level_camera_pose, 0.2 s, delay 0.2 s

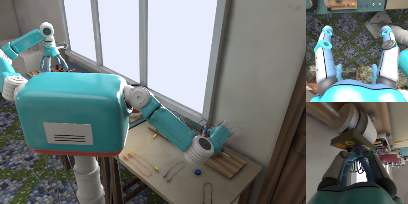R 354 891 1152, -5 74 67, -78 -45 44, 1, tips 0 -1 120, 6 0 122, 0 14 121, -12 0 121. L -558 571 1366, 0 100 1, 100 0 -5, 126, tips 0 73 123, 73 0 123, 0 -73 123, -73 0 123. Base. Camera 1046, 1 50 87, 100 -2 0
R589723538495574567422455544001t500500500i500500500m500500500r500500500 L361643592500600501600500495126t500500500i500500500m500500500r500500500 B500500500

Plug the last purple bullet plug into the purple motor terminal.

R588727538495574567422455544000t500525476i461500455m500464465r536500464 L361643592500600500600500495126
